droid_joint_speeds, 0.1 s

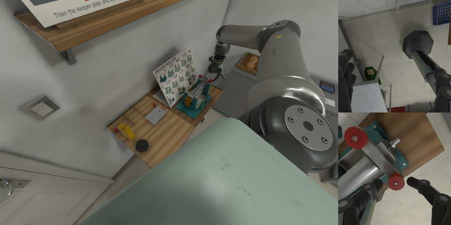R joints 101 66 -130 56 -66 20 -168, 478 -673 174, 0 0 -100, -33 -95 0, 39, tips 0 -29 145, 23 103 129, 0 28 147, -23 99 132. L joints 21 147 -8 115 -83 57 -166, 295 467 578, 0 -2 -100, 0 -100 2, 126, tips 0 76 145, 23 -74 147, 0 -74 147, -23 -74 147. Torso joints 933. Base. Head -36 56. Camera 112 -44 767, 45 -32 -83, -59 -81 0

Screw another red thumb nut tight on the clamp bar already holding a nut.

[-0.01, -0.01, 0.00, -0.02, 0.01, 0.01, -0.01, 0.82, 0.000, 0.047, 0.000, 0.000, 0.011, -0.011, 0.000, -0.054, 0.005, 0.000, 0.010, -0.011, 0.00, 0.00, 0.01, 0.00, 0.00, 0.00, 0.01, 0.00, 0.000, 0.000, 0.000, 0.000, 0.000, 0.000, 0.000, 0.000, 0.000, 0.000, 0.000, 0.000, 0.000, 0.000, 0.000, 0.00, 0.00, 0.00]
